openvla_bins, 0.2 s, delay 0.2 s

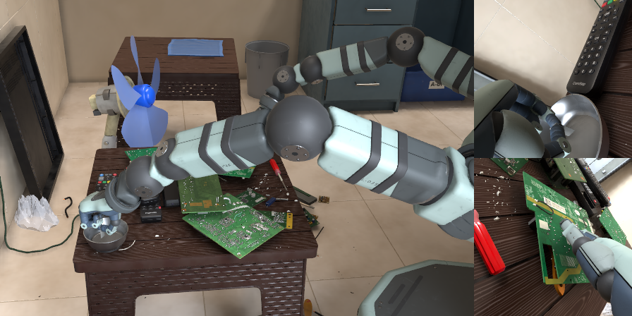R 48 -12 1355, 1 89 45, -87 24 -44, 25, tips 47 87 62, 22 120 82, 4 129 86, -15 121 82. L -262 141 1019, -15 84 53, 91 33 -26, 0, tips 15 -34 90, 16 -43 92, 5 -37 56, -8 -35 49. Camera 644, 3 -88 -48

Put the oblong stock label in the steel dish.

128 128 128 128 128 128 31 128 128 128 128 128 128 128 128 128 128 128 128 129 128 128 128 128 128 0 128 128 128 128 128 128 128 128 128 128 128 128
